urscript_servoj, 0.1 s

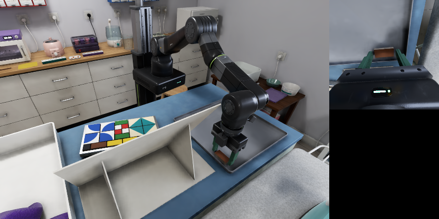R joints 16 73 31 0 76 81, 749 -266 24, 0 0 -100, 99 -13 0, 67. Torso joints 495. Base. Camera 944 -711 541, -62 52 -58, 64 77 1
servoj([0.2805, 1.2801, 0.5406, 0.0006, 1.3210, 1.4209])
rq_move(100)
set_torso([0.495])
set_base([0.000, 0.000, 0.0000])

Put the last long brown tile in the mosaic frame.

rq_move(133)
set_base([0.000, 0.000, 0.0001])
